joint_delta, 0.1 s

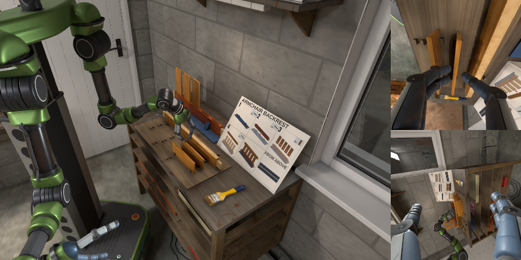R joints 69 8 96 115 -106 115, 402 -459 218, 65 67 -35, -29 -21 -93, 126, tips 0 -75 146, 12 74 147, -12 74 147. L joints -5 -5 127 161 83 51, 496 192 115, 22 -22 -95, 72 70 0, 19, tips 0 18 145, 12 -17 147, -12 -18 146. Torso joints 610. Base. Camera 712 -810 901, -14 80 -59, 99 17 0

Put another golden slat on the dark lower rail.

Rt500500500i500500500m500500500 L500481467500451513500t500500500i500500500m500500500 B500500500
